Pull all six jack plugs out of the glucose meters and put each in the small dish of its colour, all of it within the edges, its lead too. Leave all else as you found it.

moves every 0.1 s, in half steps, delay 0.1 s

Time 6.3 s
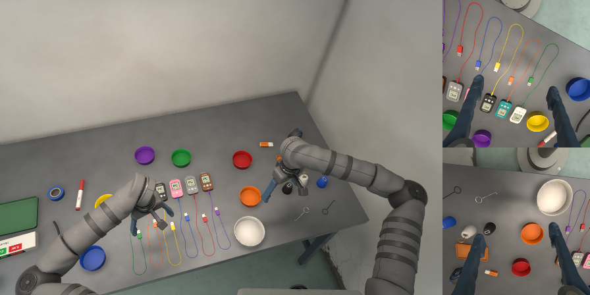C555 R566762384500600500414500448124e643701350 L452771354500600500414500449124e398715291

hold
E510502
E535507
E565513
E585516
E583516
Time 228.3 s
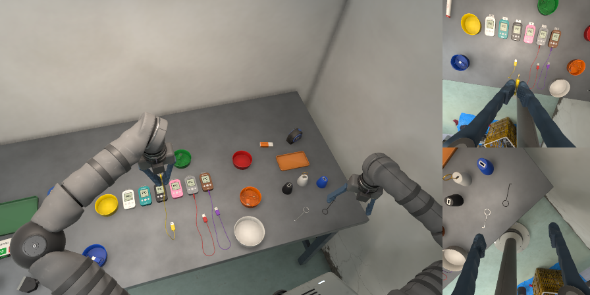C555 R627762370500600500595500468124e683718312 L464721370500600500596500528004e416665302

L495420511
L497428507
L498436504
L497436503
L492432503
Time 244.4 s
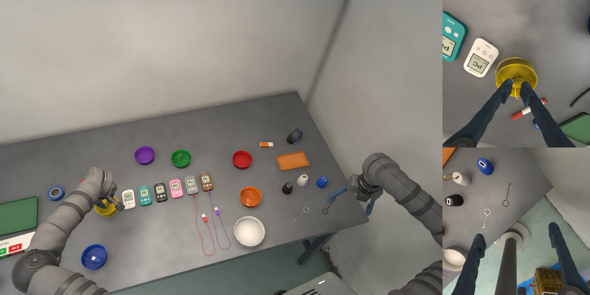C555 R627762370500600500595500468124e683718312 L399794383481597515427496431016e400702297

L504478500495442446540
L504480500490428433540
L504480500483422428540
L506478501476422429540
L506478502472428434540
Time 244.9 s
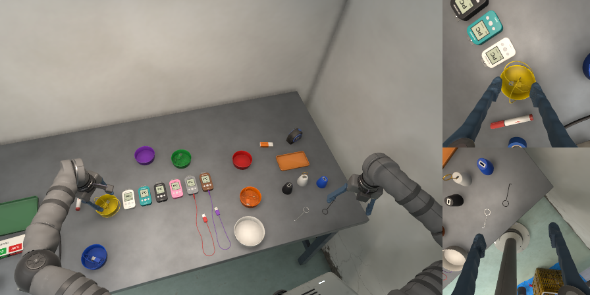C555 R627762370500600500595500468124e683718312 L400789383522597506474512404073e401705299

L506480502472438444540
L504484502478456460527
L502492501485476478500
hold
hold
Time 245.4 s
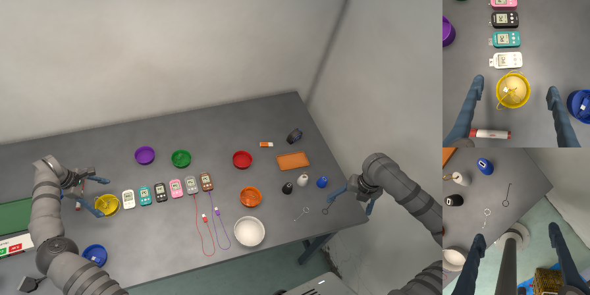C555 R627762370500600500595500468124e683718312 L401786383547588502506500400124e407711308

hold
hold
L478510510504510517460
L458518521507520534460
L436528532508532553460
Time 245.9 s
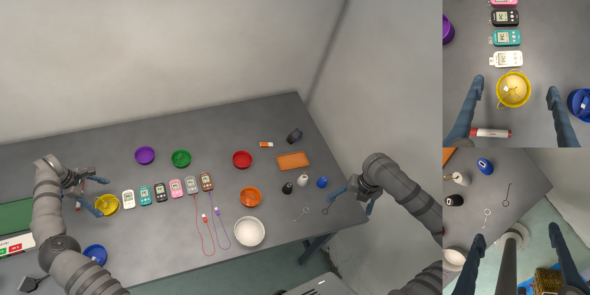C555 R627762370500600500595500468124e683718312 L399787383543590502503501400124e407711309

L425532538508536562500
L426532536506536563460
L438528532503530554460
L461530520500520535460
L480534511501510518460
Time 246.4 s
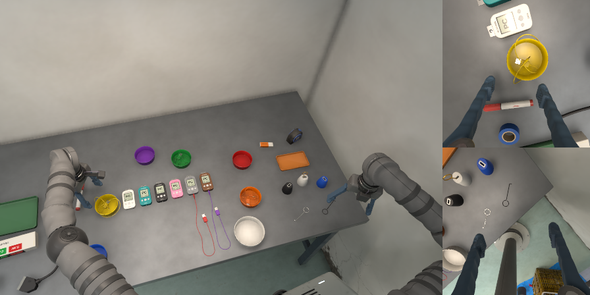C555 R627762370500600500595500468124e683718312 L385793390505600500478501402084e411709314

L490546502499504506460
L497552501501500503460
L500550500500500500473
L501540498500500500460
L498522499500500500460
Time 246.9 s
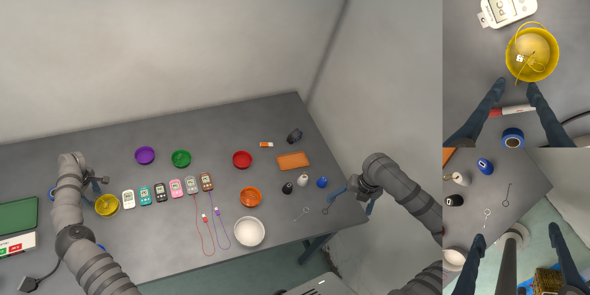C555 R627762370500600500595500468124e683718312 L383803391500600500476500403037e414715317

L500510500500500500463
hold
hold
hold
hold
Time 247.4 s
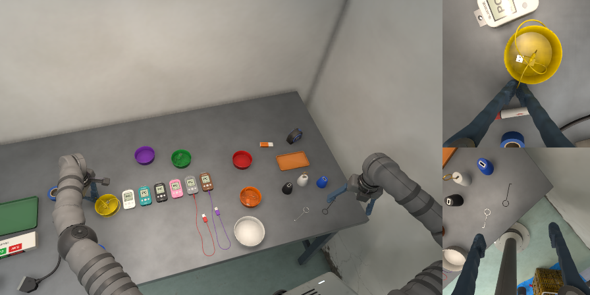C555 R627762370500600500595500468124e683718312 L383805391500600500476500403000e415715318

hold
hold
L499478493
L496454485
L494424469502494501500
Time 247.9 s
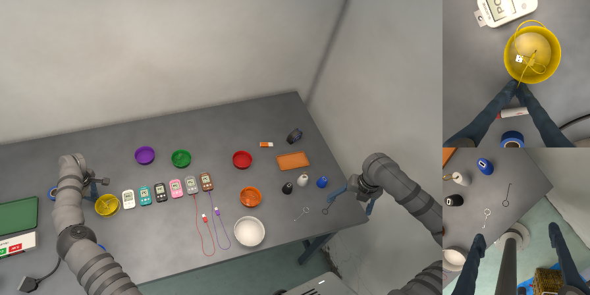C555 R627762370500600500595500468124e683718312 L383803391500600499476499403000e414715317

L497408455500488500500
L506404440500476500500
L519408430498466499500
L534416425498458499500e451442405
L551420432499454497500
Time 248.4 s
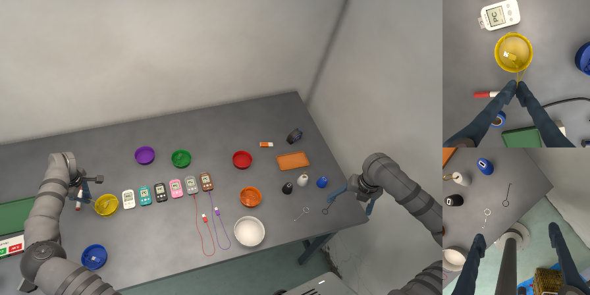C555 R627762370500600500595500468124e683718312 L385783378499600500493500400000e401699298

L569422447499452497500
L580424465498454499500
L582422492498460499500
L575420519498472499500
L548418546498490499500
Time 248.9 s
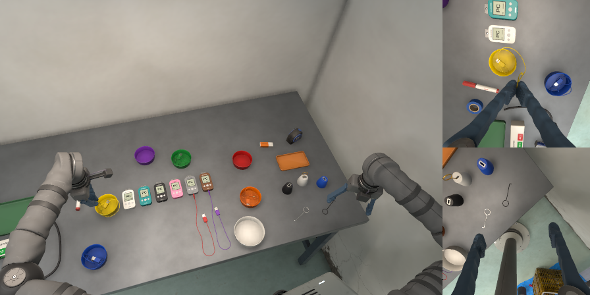C555 R627762370500600500595500468124e683718312 L400766372499600501524501403000e398692288

L521420563498508499500
L489432561498522499500
L473446547499528497500
L473468528500522500500
L484486513500512500500
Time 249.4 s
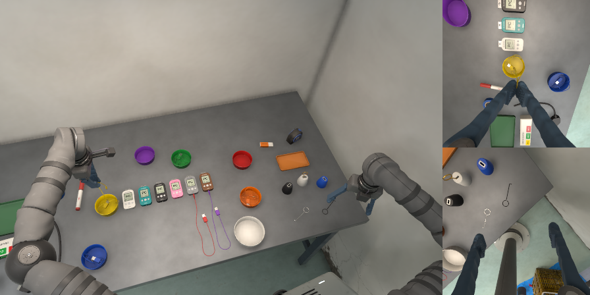C555 R627762370500600500595500468124e683718312 L400752383500600500512500401000e405685299

hold
hold
hold
hold
hold
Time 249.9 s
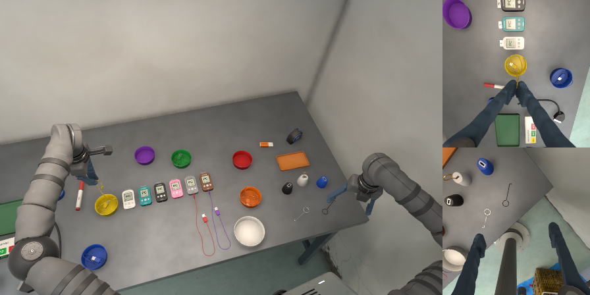C555 R627762370500600500595500468124e683718312 L399752383500600500510500401000e405685300

hold
hold
hold
hold
hold
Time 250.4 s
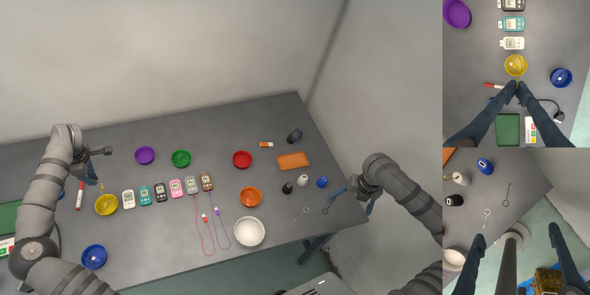C555 R627762370500600500595500468124e683718312 L399752383500600500511500401000e405685300

hold
hold
L488506493
L476512485
L458520476
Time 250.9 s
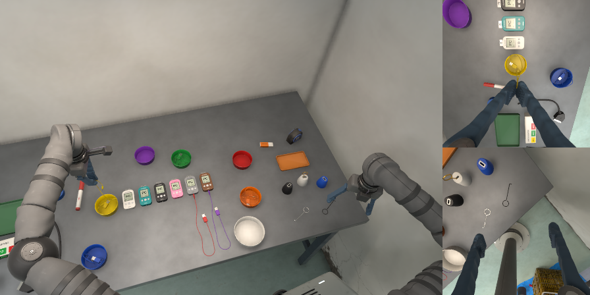C555 R627762370500600500595500468124e683718312 L398753382500600500511500401000e404685299

L450524470
L443526465
L444530467e479526472
L450538479
L459548493500502500500
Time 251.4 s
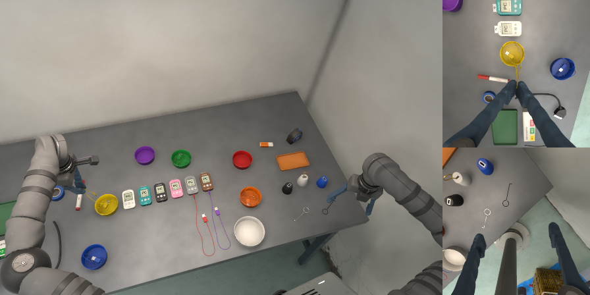C555 R627762370500600500595500468124e683718312 L387759376500600500510500401000e401690294

L474558511500504500500
L489560526500506500500
L506560537500508500500
L515558541499510502500
L524556541501510503500
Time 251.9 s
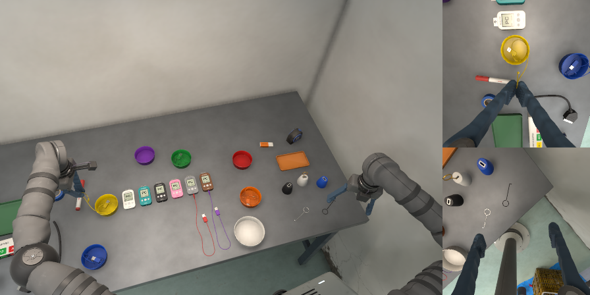C555 R627762370500600500595500468124e683718312 L384771381500600499506499400000e403696301

L529556539502510501500
L535556530502510501500
L541556522502512501500
L541556511502512501500
L541558500500514500500
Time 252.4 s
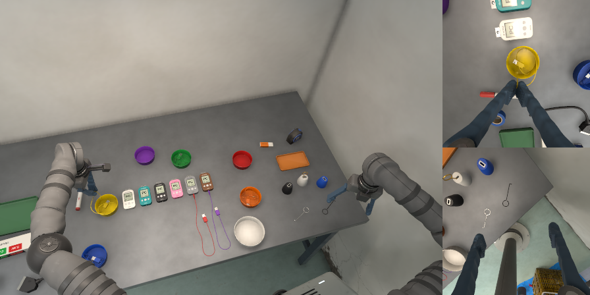C555 R627762370500600500595500468124e683718312 L392783387499600500498500400000e406701307

L535562493501512498500
L530566491501512498500
L522570490501512498500
L515568489500512500500
L511562489500512500500
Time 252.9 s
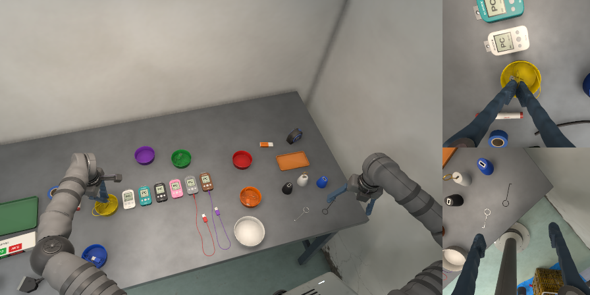C555 R627762370500600500595500468124e683718312 L397796386500600500490500401000e406705306

L508550491500508500516
L507532494
hold
L500504500502502501500
L498500499
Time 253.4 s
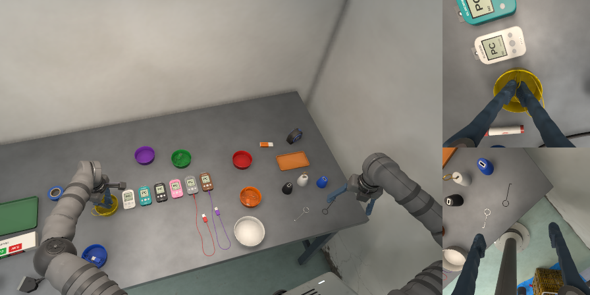C555 R627762370500600500595500468124e683718312 L399804384500600500485500401016e405709306

hold
L500498500
L500492500
L500482500
L500468500
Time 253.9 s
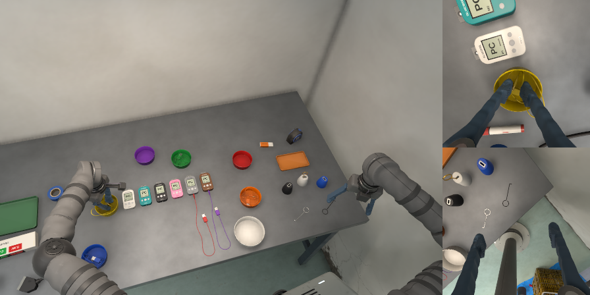C555 R627762370500600500595500468124e683718312 L399803384499600500484500401016e405709306

L500456500
L500450500
L500448500500496496540
L504456500505482474540
L509464499509466449540
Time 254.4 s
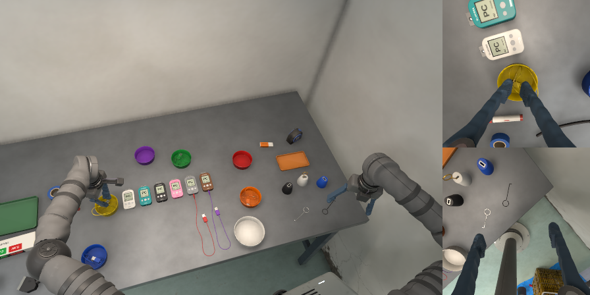C555 R627762370500600500595500468124e683718312 L399793384503600501487501401016e404705303

L510472498508452430540
L512470498508448421540
L509472499504452425540
L507474499501462437540
L504484500500476459540
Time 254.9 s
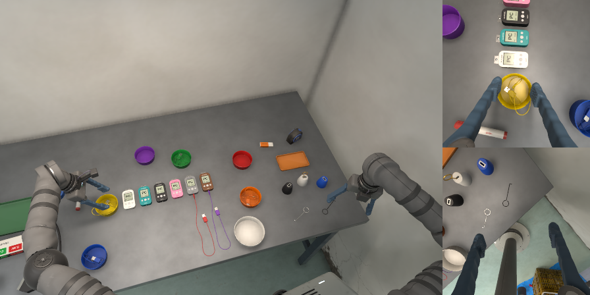C555 R627762370500600500595500468124e683718312 L401787384546588513520503402067e401711300

L504492502501490478540
L502498501501496494526
hold
L500500500
L498500499500500500500
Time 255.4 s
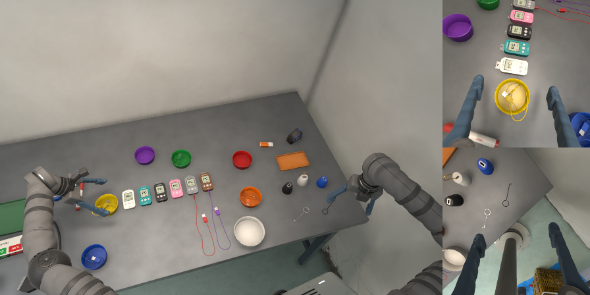C555 R627762370500600500595500468124e683718312 L402786384556581517528500404124e402714300

L500500500
L500500500
hold
hold
L479510489493500521472
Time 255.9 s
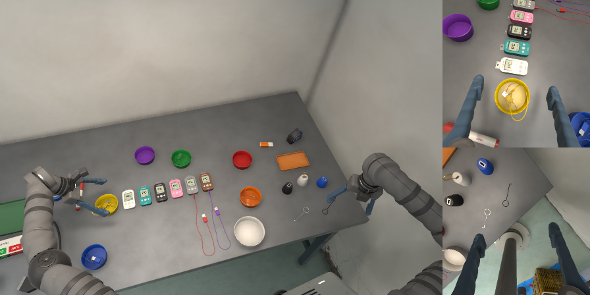C555 R627762370500600500595500468124e683718312 L402786384556581517528500404124e402714301

L458522476486498542500
L434530461479496565500
L424534454476496577500
L424530459477496573500e492458483
L436524466481498564500
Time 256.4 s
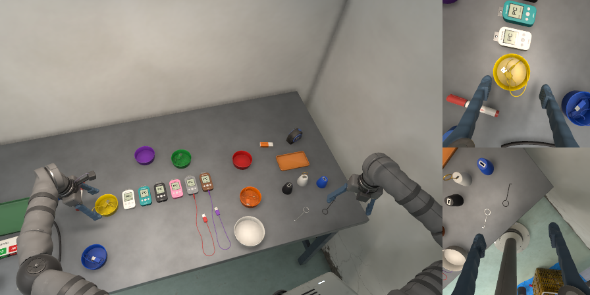C555 R627762370500600500595500468124e683718312 L391791377523597506530499405096e399709296

L457514479489498541500
hold
hold
hold
hold
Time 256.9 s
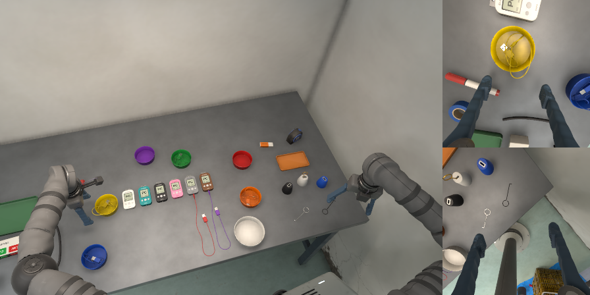C555 R627762370500600500595500468124e683718312 L384793374500600500531500405096e399705295

L503522497499492502460
L504538495500486500460
L504538495500486500460
L503524499
L503524499500490500466
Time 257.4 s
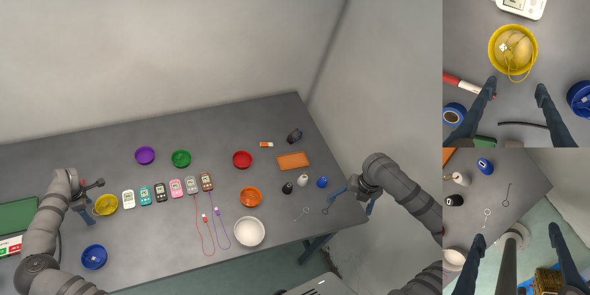C555 R627762370500600500595500468124e683718312 L385798373500600500537500407064e399707295

L503532499500488500460
L502530496500488500460
L501516498500494500460
L500504500500498500468
hold
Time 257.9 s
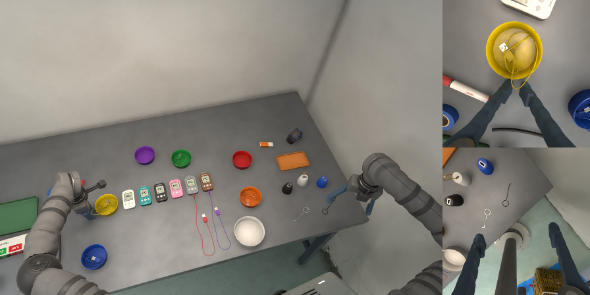C555 R627762370500600500595500468124e683718312 L385803373500600500543500410008e399709296

hold
L502498501
L507484505
L517468512
L537466526
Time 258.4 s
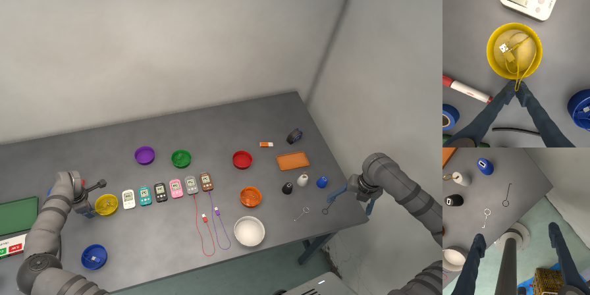C555 R627762370500600500595500468124e683718312 L386801374500600500543500410000e400708296

L556474541
L569494551
L569510551
L553530538
L535540526500500500524
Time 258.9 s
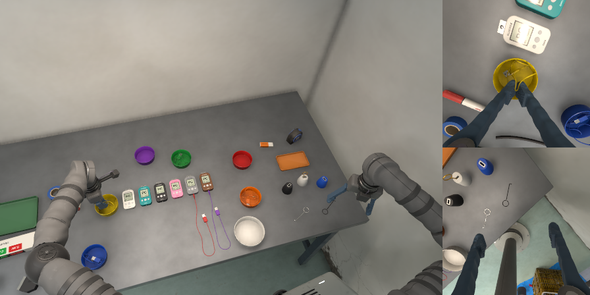C555 R627762370500600500595500468124e682718312 L398800383500600500543500410000e404708304

L517532512
L507518505
hold
L500500500
L500492500
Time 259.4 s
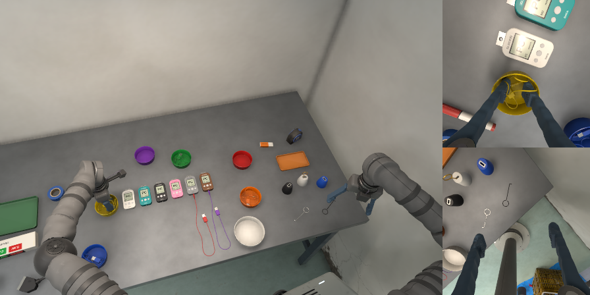C555 R627762370500600500595500468124e683718312 L401804385500600500543500410024e406710307

L498482499
L500468500
L500456500
L500448500
L500448500502500496540
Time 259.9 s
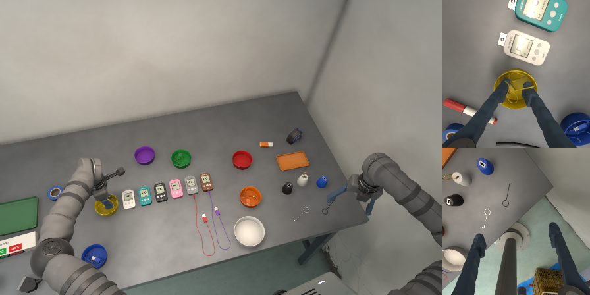C555 R627762370500600500595500468124e683718312 L400797385500600500543500410024e405707305

L503456499510500476540
L504466500520500454540
L503470499529500436540
L503470499535500428540
L503470499533500434540
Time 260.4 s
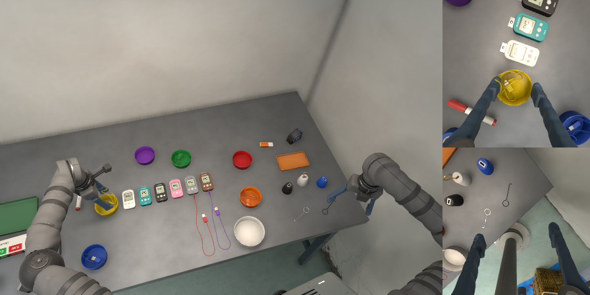C555 R627762370500600500595500468124e683718312 L401789384530594514543499410064e400709296

L500474500528498445540
L499482502519498465540
L500492500510500482540
L500498500503500493531
L502500501501500498500
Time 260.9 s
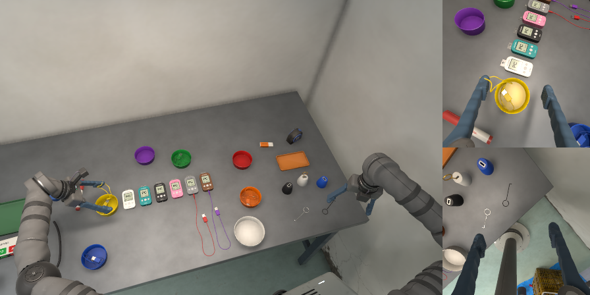C555 R627762370500600500595500468124e683718312 L401786384553581525543500410104e398714292

hold
hold
hold
hold
hold
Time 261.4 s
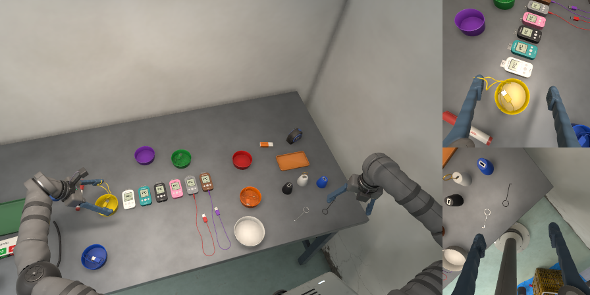C555 R627762370500600500595500468124e683718312 L402786384553581526543500410124e398714292

L495506496492496508460
L493510491486492518460
L489518485475486533460
L484522480469482543500
L480528476464476554460e505460513
L476528475464474559460
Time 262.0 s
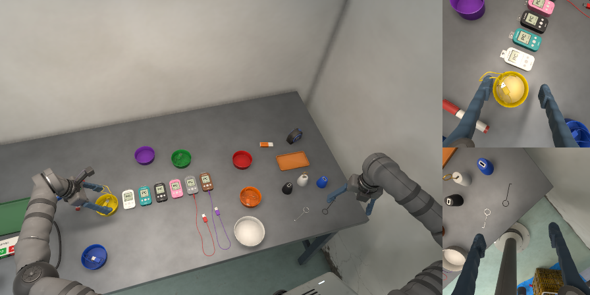C555 R627762370500600500595500468124e683718312 L400789382535592516551496414084e398709293

L478524475467474556460
L480522481476478546460
L489524491485486530463
L497530501
L502540510
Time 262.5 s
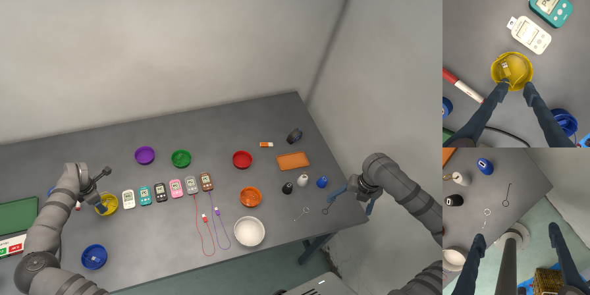C555 R627762370500600500595500468124e682718312 L396794378502600501564500424019e400705297

L505548513
L506546511
L504536511
L504522506
L501508503
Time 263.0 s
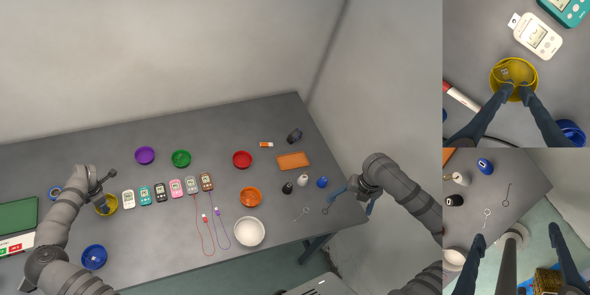C555 R627762370500600500595500468124e683718312 L397803380500600500565500424012e403709302

L501492503
L500480500
L500464500
L500454500
L500446500
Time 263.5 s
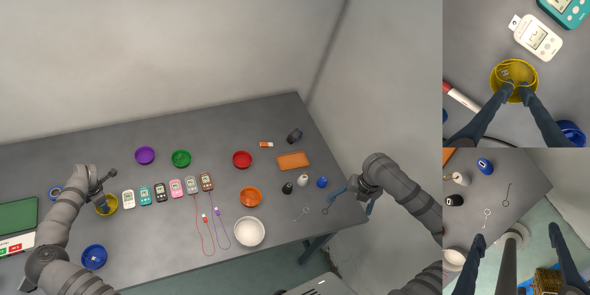C555 R627762370500600500595500468124e683718312 L397801380500600500565500424012e402708301

L500446500
L500454500
L500466500
L500480500
hold
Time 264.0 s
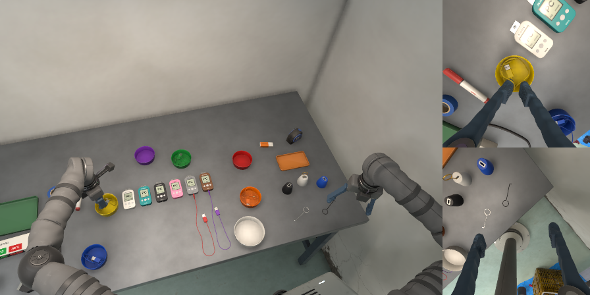C555 R627762370500600500595500468124e683718312 L397791380500600500565501424012e401704299

hold
hold
hold
hold
hold
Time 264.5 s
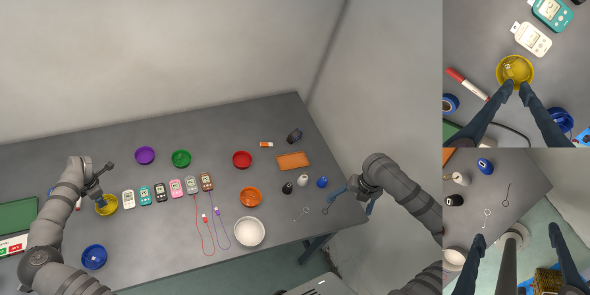C555 R627762370500600500595500468124e683718312 L397789380500600500565500424012e401703299

hold
hold
hold
hold
hold
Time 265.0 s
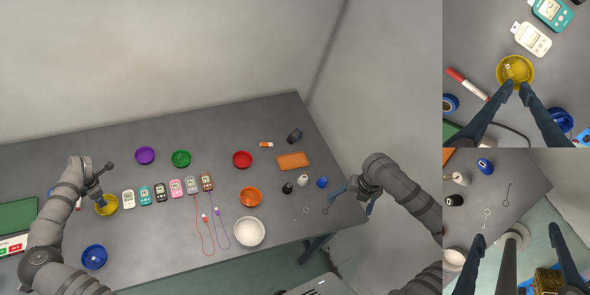C555 R627762370500600500595500468124e683718312 L397789380500600500565500424012e401703299

hold
hold
hold
L511490524505482504540
L525480554513462510540
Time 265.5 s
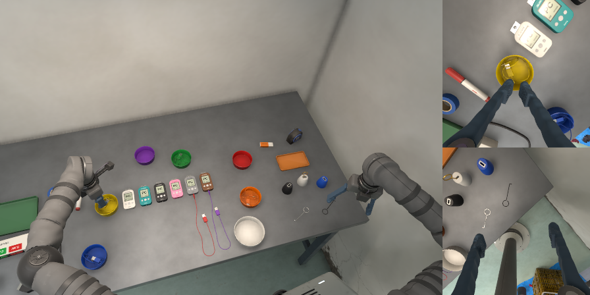C555 R627762370500600500595500468124e683718312 L397789380500600500565500424012e402703300

L540474589523438517540
L549478610531422520540
L554486623538412518540
L556492628542410514540
L558496629547410512540e559510575
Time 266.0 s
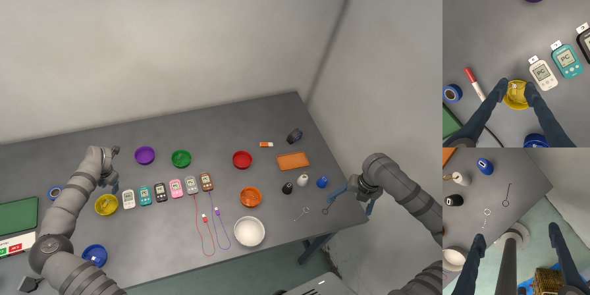C555 R627762370500600500595500468124e682718312 L406785400484598515592520466052e409703311

L558498629553412508540
L558498629557414505539
L558500629560416502500
L558508629564418497500
L558516625565424495500
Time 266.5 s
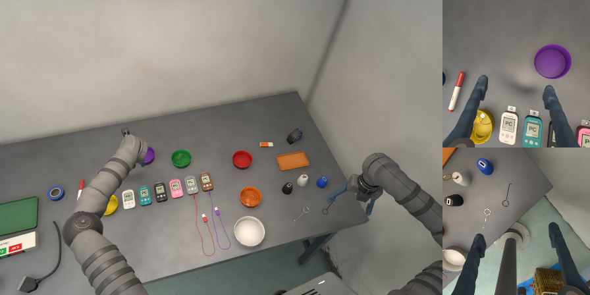C555 R627762370500600500595500468124e682718312 L416785425466588532592524530110e422707325

L547520603557438494500
L536520578545454496500
L519514547529474497500
hold
hold
